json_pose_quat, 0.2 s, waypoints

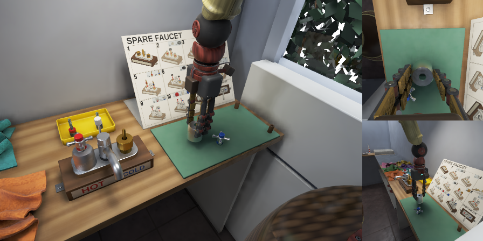R 534 82 941, 1 -1 -100, 93 36 1, 47. Camera 57 256 1350, 76 -20 -62, -19 -98 9
{"arm": {"position": [0.534, 0.082, 0.941], "rotation": [0.005, 0.568, 0.823, 0.001], "gripper": 0.047}}

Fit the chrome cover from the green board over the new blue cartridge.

{"arm": {"position": [0.531, 0.093, 0.988], "rotation": [0.005, 0.568, 0.823, 0.000], "gripper": 0.041}}
